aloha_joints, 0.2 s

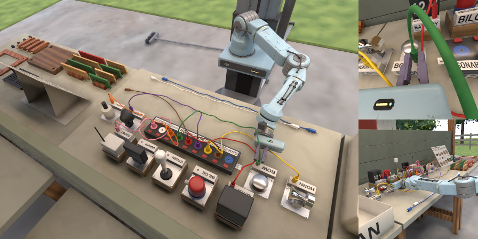R joints -60 95 -86 70 -4 -20 -76, 811 324 67, 98 10 -15, 11 -99 1, 13. Torso joints 453. Camera 1246 317 768, -51 -38 -77, -51 86 -9
[-1.039, 1.656, -1.503, 1.227, -0.066, -0.348, -1.321, 0.18, 0.453]

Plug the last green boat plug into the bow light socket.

[-1.041, 1.668, -1.508, 1.224, -0.056, -0.342, -1.319, 0.00, 0.453]
